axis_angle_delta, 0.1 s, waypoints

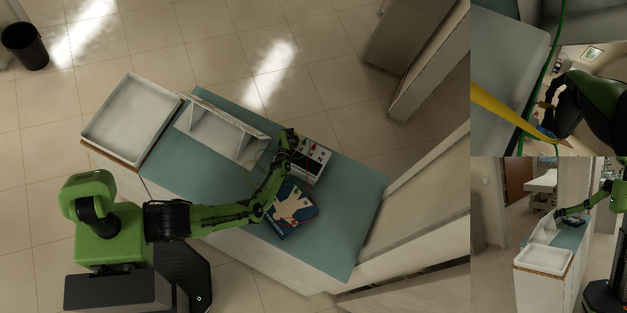R 525 -677 923, 47 -83 -29, 87 48 3, 0, tips 17 36 105, 24 57 109, 7 45 63, -10 43 56. Base. Camera -233 -281 2526, 39 -7 -92, -9 -100 3

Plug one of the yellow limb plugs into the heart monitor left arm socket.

position: -0.3 -0.2 -0.6; rotation: 0.07 0.94 0.34 0.5; gripper: 0.1; thumb: 0.2 1.1 -0.5; index: -0.3 -1.3 -0.8; middle: 0.0 0.1 -0.1; ring: 0.0 0.0 0.1
base: 0.0 0.0 0.0
